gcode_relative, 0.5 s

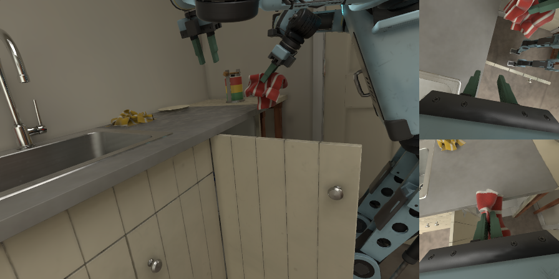R 381 -2 1042, 66 -3 -75, -4 -100 0, 7. L 480 223 1123, 1 -32 -95, -100 2 -2, 38. Base. Camera 126 822 1064, 52 -81 -26, -85 -51 -12

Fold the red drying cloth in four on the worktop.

T1 G91 G1 X0.0 Y0.0 Z0.0 A0.0 B0.0 C0.0 S5.0
T2 G91 G1 X9.5 Y4.9 Z-39.7 A4.7 B0.5 C-3.6 S38.4
